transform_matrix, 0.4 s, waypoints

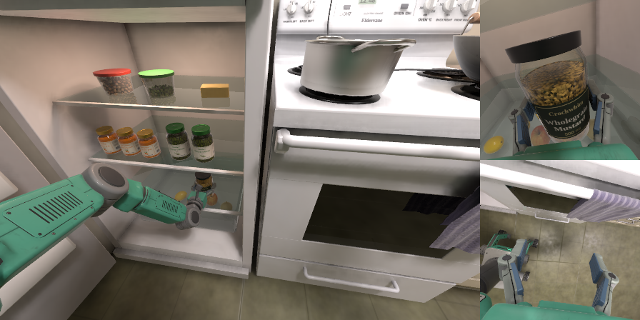R 370 -333 956, 34 -4 -94, 8 -99 8, 99. L 688 381 428, 99 15 -8, 15 -99 0, 80. Base. Head 17 36. Camera 126 26 1040, 77 24 -59, 30 -96 0
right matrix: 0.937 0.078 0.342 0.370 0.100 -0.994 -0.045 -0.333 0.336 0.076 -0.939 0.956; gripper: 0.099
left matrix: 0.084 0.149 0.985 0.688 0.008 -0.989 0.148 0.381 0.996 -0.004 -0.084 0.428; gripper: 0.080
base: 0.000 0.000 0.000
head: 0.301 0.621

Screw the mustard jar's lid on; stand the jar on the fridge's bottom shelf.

right matrix: 0.936 0.078 0.342 0.370 0.100 -0.994 -0.045 -0.333 0.336 0.076 -0.939 0.956
left matrix: 0.085 0.148 0.985 0.688 0.009 -0.989 0.148 0.381 0.996 -0.003 -0.085 0.428; gripper: 0.116
head: 0.304 0.618
